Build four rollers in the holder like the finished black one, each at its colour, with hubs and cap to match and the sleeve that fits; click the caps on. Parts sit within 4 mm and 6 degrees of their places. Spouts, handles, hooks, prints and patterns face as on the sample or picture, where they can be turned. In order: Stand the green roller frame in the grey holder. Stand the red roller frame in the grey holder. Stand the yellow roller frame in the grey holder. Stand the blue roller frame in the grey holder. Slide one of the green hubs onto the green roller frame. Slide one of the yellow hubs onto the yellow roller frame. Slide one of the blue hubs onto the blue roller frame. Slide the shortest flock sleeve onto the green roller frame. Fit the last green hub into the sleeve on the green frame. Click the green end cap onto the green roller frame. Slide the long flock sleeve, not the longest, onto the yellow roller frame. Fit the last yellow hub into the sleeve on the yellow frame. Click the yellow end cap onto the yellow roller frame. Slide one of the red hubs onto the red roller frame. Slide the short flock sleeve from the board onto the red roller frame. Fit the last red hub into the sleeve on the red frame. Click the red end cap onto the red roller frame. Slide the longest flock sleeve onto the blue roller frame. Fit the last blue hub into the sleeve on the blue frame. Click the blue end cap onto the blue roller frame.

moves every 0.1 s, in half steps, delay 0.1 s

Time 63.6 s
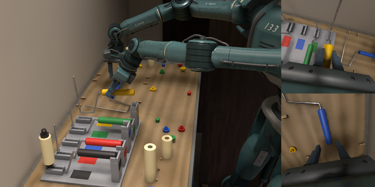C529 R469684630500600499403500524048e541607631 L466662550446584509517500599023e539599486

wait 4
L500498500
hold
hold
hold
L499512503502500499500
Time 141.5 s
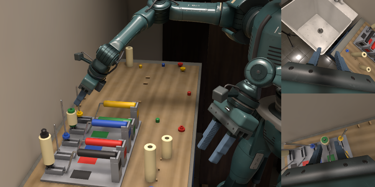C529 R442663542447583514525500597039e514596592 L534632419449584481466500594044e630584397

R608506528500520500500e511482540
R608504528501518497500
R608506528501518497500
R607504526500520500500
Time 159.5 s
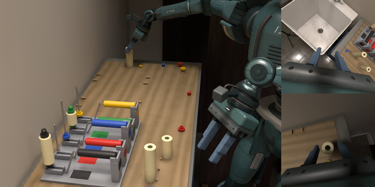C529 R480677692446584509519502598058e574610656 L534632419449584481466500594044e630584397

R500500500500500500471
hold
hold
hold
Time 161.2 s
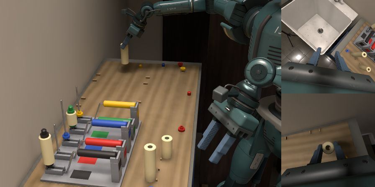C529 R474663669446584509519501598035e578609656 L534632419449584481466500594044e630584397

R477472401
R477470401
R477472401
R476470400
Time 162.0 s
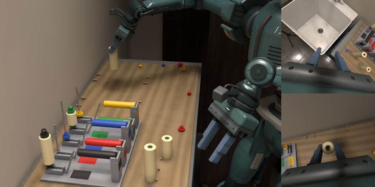C529 R464650626446584509519501598035e563603653 L534632419449584481466500594044e630584397

R477472401
R476470400e437470461
R477470401e435464455
R477470401
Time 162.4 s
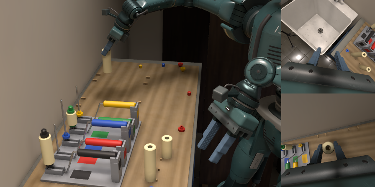C529 R459643605446584509519501598035e550598646 L534631419449584481466500594044e630584397

R477472401
R477470401
R477472401
R477472401
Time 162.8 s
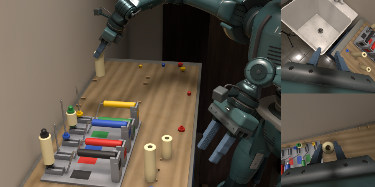C529 R453637584446584509519501598035e536591634 L534632419449584481466500594044e630584397

R477472401
R479470405
R481476420e465478432
R482484436e476478442
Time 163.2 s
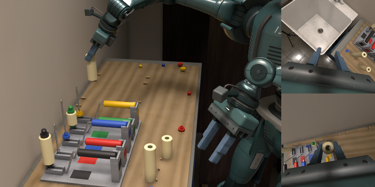C529 R449631563446584509519501598035e525586619 L534632418449584481466500594044e630584397

R481498462e483494461
R481510484e489506478
R486510497
R496504500
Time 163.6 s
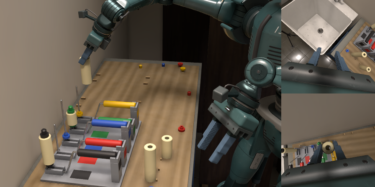C529 R444631556446584509519501598035e521585609 L534632418449584481466500594044e630584397

hold
hold
R483502503
R465504505
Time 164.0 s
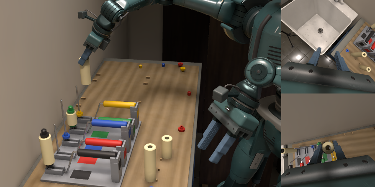C529 R444631556446584509519501598035e521585609 L534632418449584481466500594044e630584397

R456506506
R456510506
R472522503
R489536502
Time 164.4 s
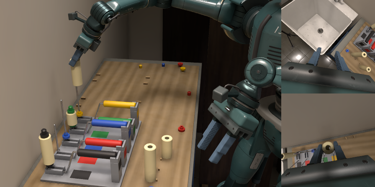C529 R435633557446584509519501598035e519586605 L534632418449584481466500594044e630584397

R498556501
R498574501
R498586501
R500588500
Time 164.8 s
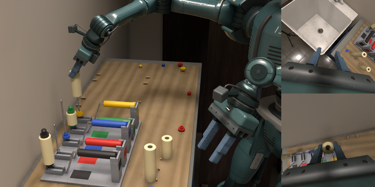C529 R434646558446584510519501598035e518591604 L534632419449584481466500594044e630584397

R501574502
R501554502e495516491
R500538500
R502528499
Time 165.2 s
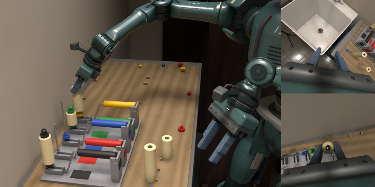C529 R434661558446584510519501598035e517598603 L534632419449584481466500594044e630584397

R502526499
R500532500
R500534500
R500536500
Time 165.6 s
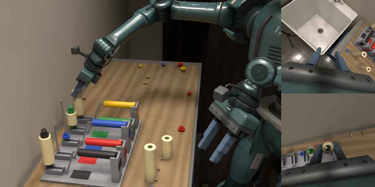C529 R434664558445583510519501598035e516599602 L534631419449584481466500594044e630584397

R501538502
hold
hold
hold
R500528504
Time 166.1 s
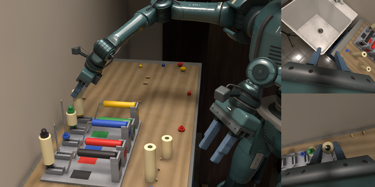C529 R434664557444582510519501598035e516600602 L535632418449584481466500594044e630584397

R500520504
R500510504
R502502503500500496515
hold
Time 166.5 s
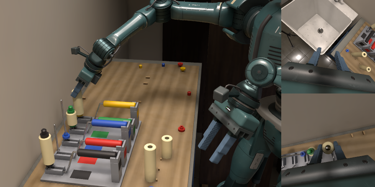C529 R434664557445583509519501598035e516600602 L534632418449584481466500594044e630584397

hold
R500498500
R499494498
R500480500
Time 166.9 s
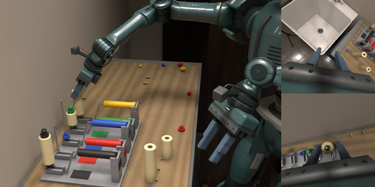C529 R434664558446584509519501598050e516600603 L534632418449584481466500594044e630584397

R500462500
R501450502
R505450504500502500496
R519470516500506500500
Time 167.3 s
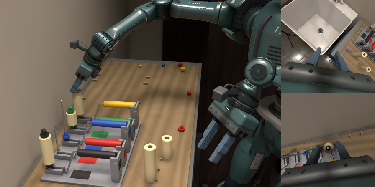C529 R434657558446584509519501598050e517597604 L534632419449584481466500594044e630584397

R536494527500510500500
R557510547502514499500
R574514560502518499500e531490566
R585516565500522500500
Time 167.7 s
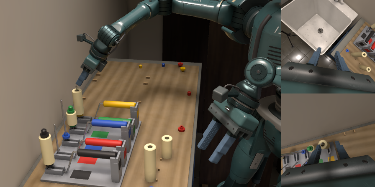C529 R442654564447584513525501597046e520595611 L534632418449584481466500594044e630584397

R586518564500522500500
R585520565500522500500
R584520568500522500500
R586520567502522499500
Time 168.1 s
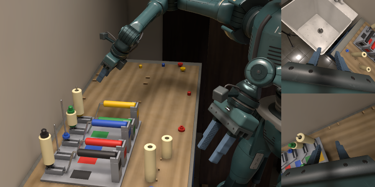C529 R460658577449583521540501592046e529595626 L534632418449584481466500594044e630584397

R586520567501522497500
R586518567499522498500
R585518570500524500500
R582520572502524499500
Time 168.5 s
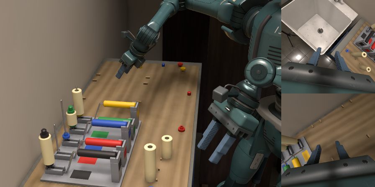C529 R479662592454584529555501584046e540599639 L534632418449584481466500594044e630584397

R580520573502522499500
R579520576500522500500
R577520577500524500500
R574520579502524499500
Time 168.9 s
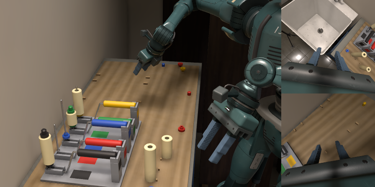C529 R497666607459584536568501573046e556603650 L534632418449584481466500594044e630584397

R572520580502524499500e598518529
R569520582500526500500e602520525
R567520583500526500500e604518516
R567522586501524497500
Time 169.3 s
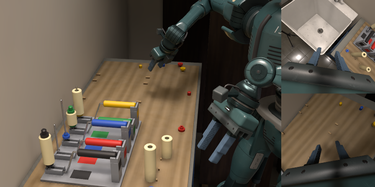C529 R513670624466584543580502560046e577606657 L534632419449584481466500594044e630584397

R565520587502524499500
R563520588500526500500
R561520589500526500500e590502490
R559520588500526500500e580502486
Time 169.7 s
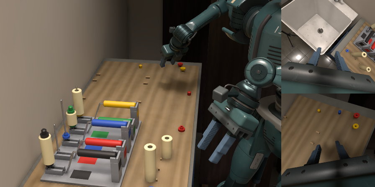C529 R527675643476584549590501543046e599607657 L534632418449584481466500594044e630584397

R561520589502524499500e571500482
R560520587502524499500e561490484
R556520580500524500500e536470490
R544516564500520500500e520468495
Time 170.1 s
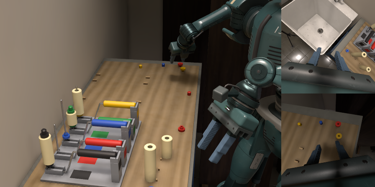C529 R540680662485584553597500526046e615606654 L534632418449584481466500594044e630584397

R532510544500512500500e510476496
R515506521500506500500e503486498
Re498492501
hold
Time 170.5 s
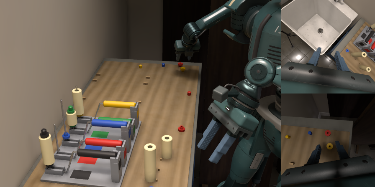C529 R548682672491584554599501516046e618601653 L534632419449584481466500594044e630584397

hold
R499516503
R499532505
R498540508
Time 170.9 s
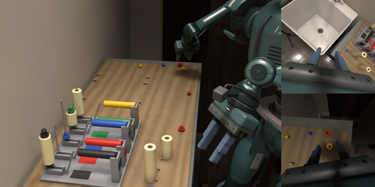C529 R548683672491584554599501516046e617601653 L534632418449584481466500594044e630584397

R499542505
R499536503
R501528502
R500516500
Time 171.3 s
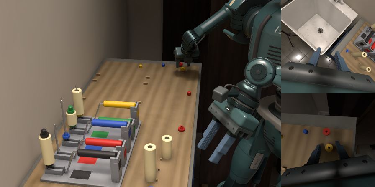C529 R547692674491584554599500516046e614604654 L534632419449584481466500594044e630584397

hold
hold
R500498500500500500460
R500500500500500500460
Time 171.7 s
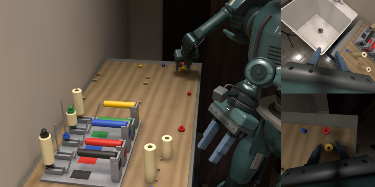C529 R547694674491584554599501516046e613604655 L534632418449584481466500594044e630584397

R500500500500500500460
R500500500500500500467
hold
hold
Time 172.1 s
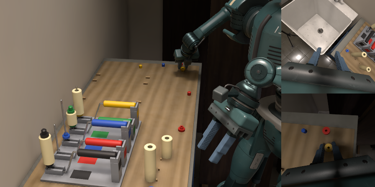C529 R547694674491584554599501516024e613604655 L534632419449584481466500594044e630584397

R500498500
R500482500
R499468498
R492466491500498500500
R481472476
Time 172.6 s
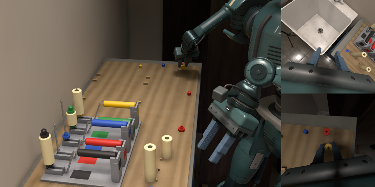C529 R547690673491584554599501516024e614603654 L534632419449584481466500594044e630584397

R461474456500496500500e476508507
R443476434500494500500e453518512
R434474423500492500500
R429474419500492500500
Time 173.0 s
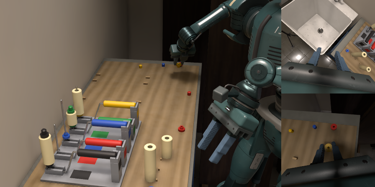C529 R540684664489584553598501519024e609604656 L534632419449584481466500594044e630584397

R429474419500492500500
R429474419500492500500
R429474419500492500500
R429474419498492501500
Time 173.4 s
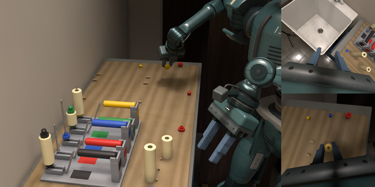C529 R524678647486584553597500525024e589605658 L534632419449584481466500594044e630584397

R428474417498492501500
R430474416500490500500
R430474416500490500500
R429474419500492500500
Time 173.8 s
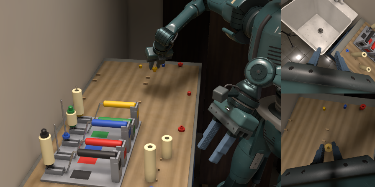C529 R509673630482584552595501531024e566604654 L534632419449584481466500594044e630584397

R429474419500492500500e404482451
R429474419498490501500e409476443 Le501496502
R429474419498492501500e419476440
R429472419500492500500
